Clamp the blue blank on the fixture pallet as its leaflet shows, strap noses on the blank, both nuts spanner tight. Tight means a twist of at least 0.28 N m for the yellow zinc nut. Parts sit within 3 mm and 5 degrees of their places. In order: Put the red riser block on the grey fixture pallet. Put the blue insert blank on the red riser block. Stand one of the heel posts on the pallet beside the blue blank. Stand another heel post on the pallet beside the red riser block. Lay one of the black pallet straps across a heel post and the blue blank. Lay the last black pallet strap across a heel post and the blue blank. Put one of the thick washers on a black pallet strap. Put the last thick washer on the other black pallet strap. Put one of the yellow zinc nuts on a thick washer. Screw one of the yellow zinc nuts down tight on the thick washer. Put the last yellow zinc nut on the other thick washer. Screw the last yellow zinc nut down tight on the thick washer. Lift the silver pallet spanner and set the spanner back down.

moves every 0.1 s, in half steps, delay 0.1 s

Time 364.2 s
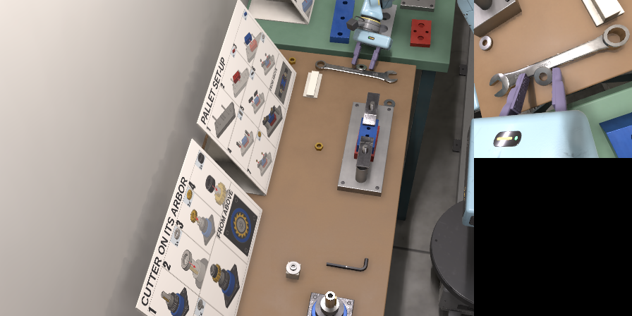C554 R559905615467560427410504544039e620819610

hold
hold
hold
hold
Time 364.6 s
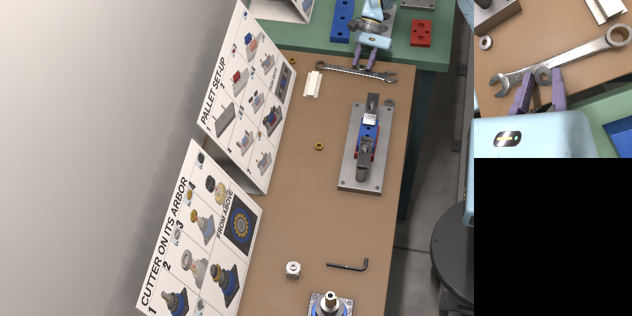C554 R559905614467560427410504544030e620819610

hold
R500482494
R497462485503500500500
R495444462507500498500
R493436437508500496500
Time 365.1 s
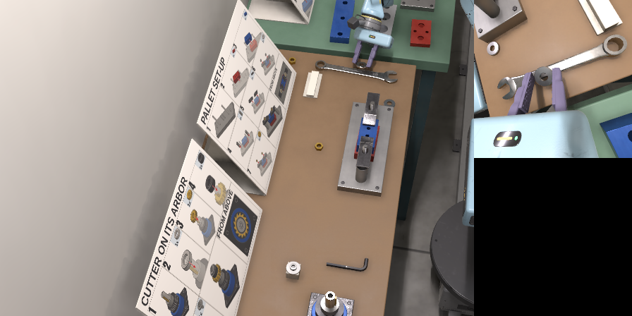C554 R559899612467561428410504544030e621816607

R494436420508500496500
R494442411507500498500
R495448407508500496500
R494454404508500496500
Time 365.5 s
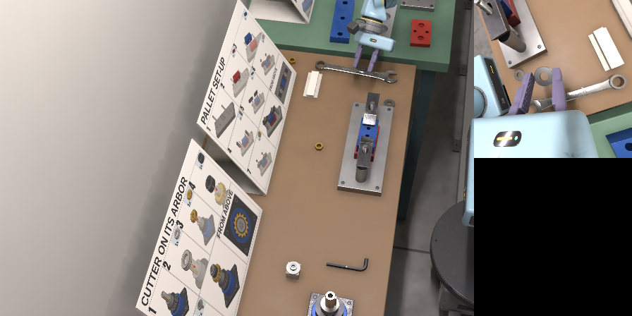C554 R557886593469567432410503544030e627806591

R496460402508500496500
R495464400508500496500
R495466397508500496500
R494470398508500496500
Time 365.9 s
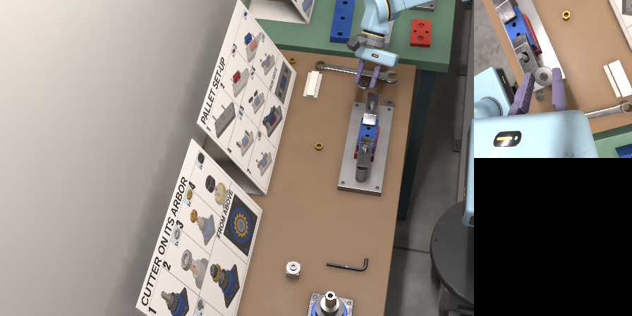C554 R556877571471572437411503545030e635798576

R494476398510500498500
R494482396510500498500
R493488393510500498500
R494496396510498498500
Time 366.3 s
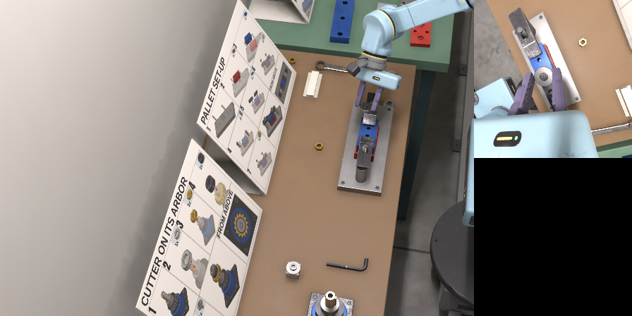C554 R555872548472577443411501545030e641795566

R494508404508498496500
R495518422507500498500
R495524446504500498500
R497522469503500500500
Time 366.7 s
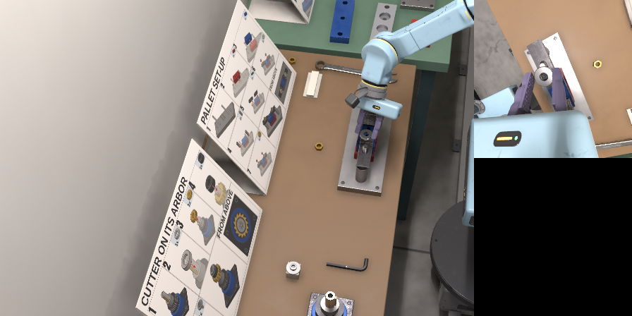C554 R554875528474581447410500544030e640795561

R497514487
hold
hold
hold
hold
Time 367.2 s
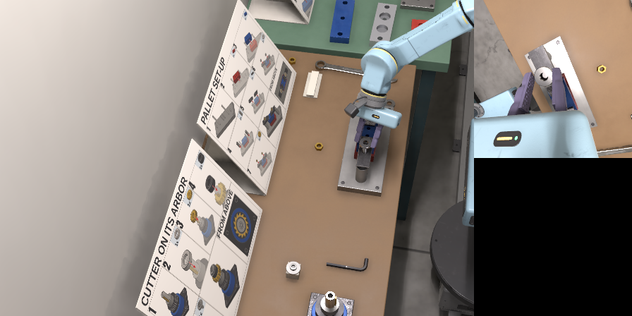C554 R554877526474581448410500544030e638796560

R500502500
R501504498
R501506498500502500500
R500506500
R500508500
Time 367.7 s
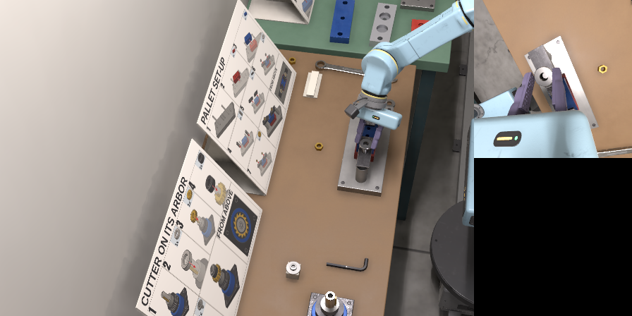C554 R554878526474581448411500545030e638796560

R500510500
R500510500
R500508500
R500508500
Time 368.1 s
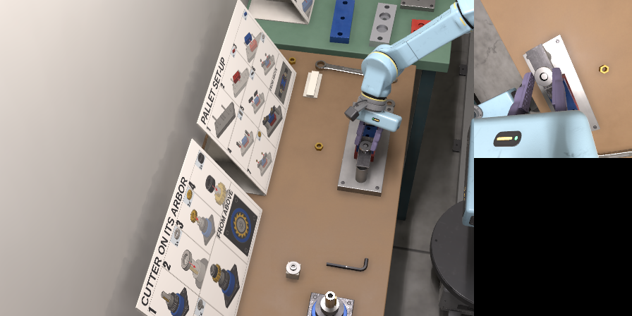C554 R554880526474581448411500545030e637796560

R500510500
R500510500
R500510500
R500510500
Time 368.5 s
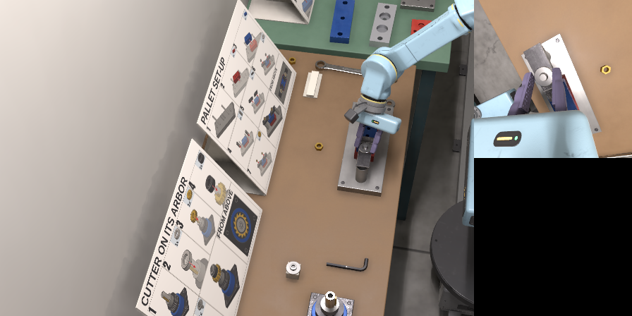C554 R554882526474581448411500545030e636796560

R500508500
R500504500
hold
hold
R500502500501500498514
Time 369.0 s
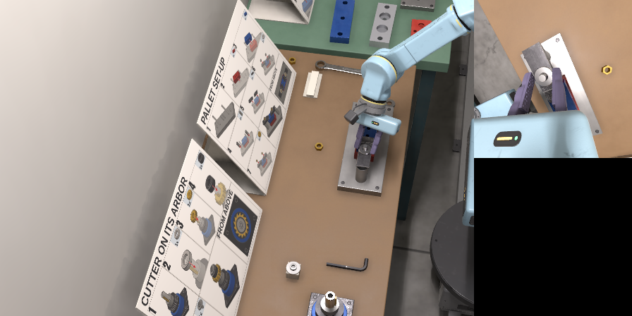C554 R554883526474581448411500545030e635797560

R500502500501500498506
R499500502500500500500
R497498503
R500490503
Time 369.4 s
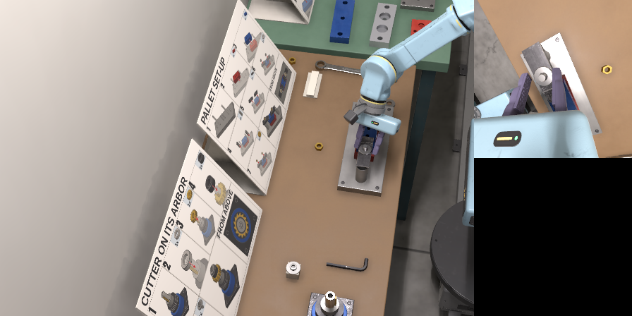C554 R554883526474581448411500545036e635797560

R506480505
R526474516499500502500
R544476532495500503504
R559486552493500502500
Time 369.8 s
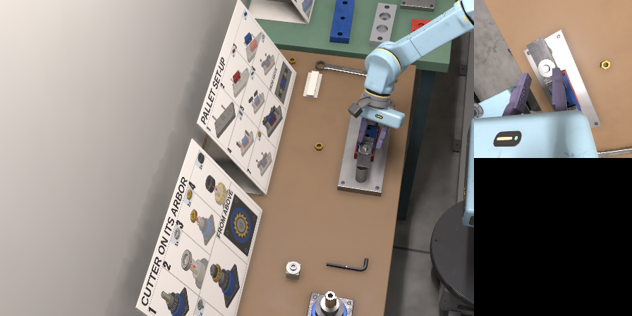C554 R557879529473581447411500545036e639795560

R560498569493500502500
R556508576492498504500
R553514581492498504500
R546522583492500504500
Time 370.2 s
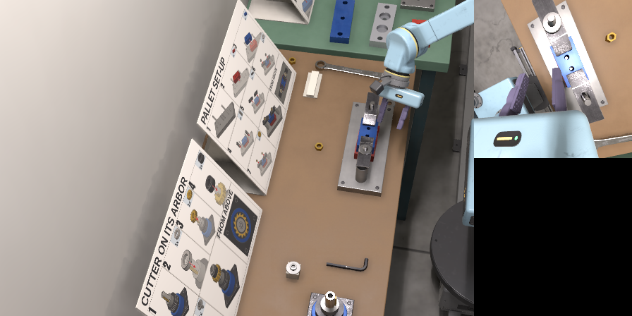C554 R570879544472577443411500545040e650793562

R539528585493500505500
R532534587495500503500
R527538586493500502500
R517544582493498502500
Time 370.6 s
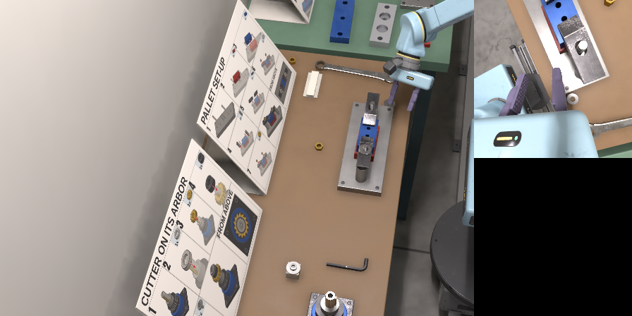C554 R578885563469573439411500545040e650793566

R507548582493498502500
R495546569495500503500
R486542554496500502500
R483532536
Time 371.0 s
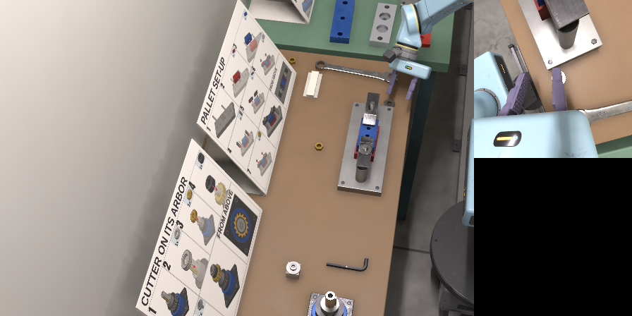C554 R579895579468569435410500544040e639797578

R483522520e480514527
R492510506
hold
hold
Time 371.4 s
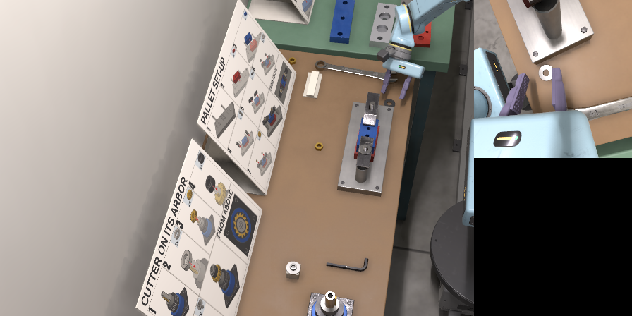C554 R576899583468568434410500544040e633801584

hold
R497508497
R495516496499500502500
R495522493
R495524493
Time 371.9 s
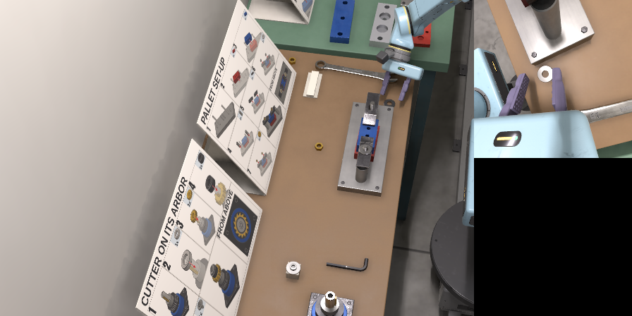C554 R575901582468568434410500544040e632802585

R498522493
R500516494500502500460
R501508496
R503502497500500500500
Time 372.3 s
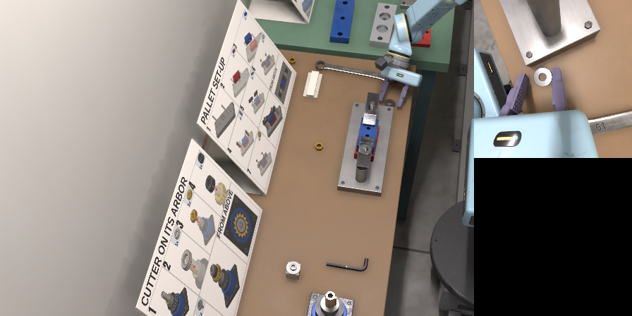C554 R575905581467568434410500544040e629803587

R504500498
hold
hold
hold
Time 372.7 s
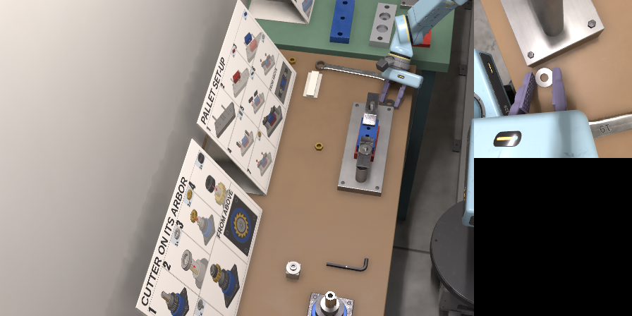C554 R575906581467568434410500544029e629803586

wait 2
R503484503
R505464504
R507440498
R506422490
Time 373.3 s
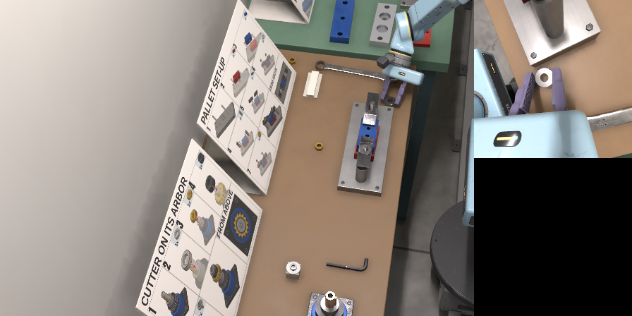C554 R576902581467568434410500545029e631802585

R501412474500502500500
R487412460500506500500
R468426447499518502500
R455444441499528502500
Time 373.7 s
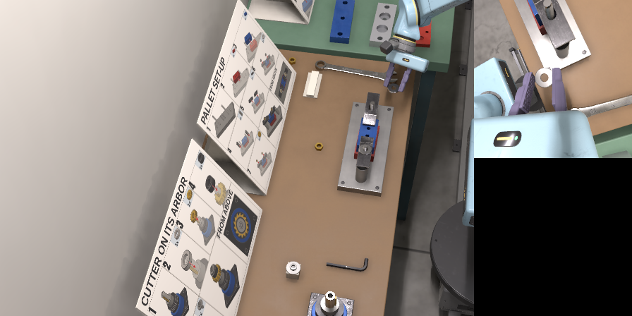C554 R575884576466568435412500547029e644795574

R448468444500528500500
R448490454500524500500
R456504468499518502500
R471508481500510500500
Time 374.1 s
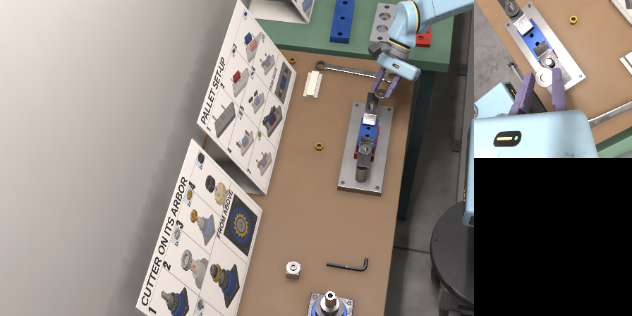C554 R565876564454568443422500563029e650793566

R485508493500504500500
hold
hold
hold
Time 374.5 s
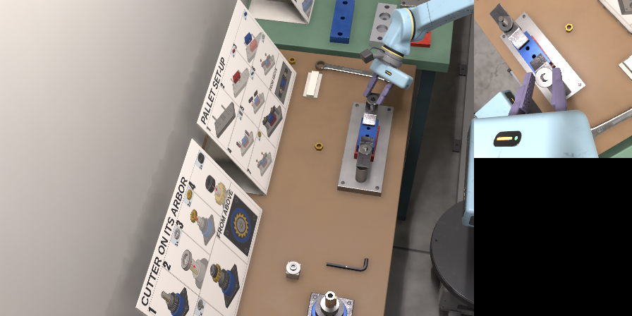C554 R561877561451568445425500566029e648794566

hold
R498504499
R498508499
R498510499
R501510498500502500500
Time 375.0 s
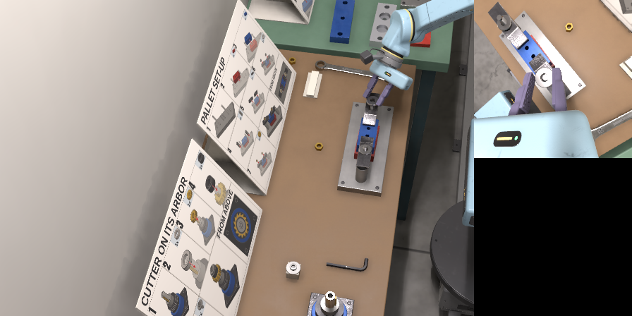C554 R561878561451568445425500566029e647794567

R501510498
R500510500
R500510500
R500510500
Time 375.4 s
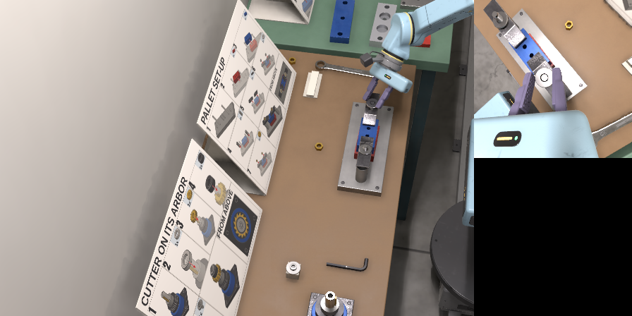C554 R561880561451568445426500567029e646794567

R500510500
R500510500
R500508500
R500508500
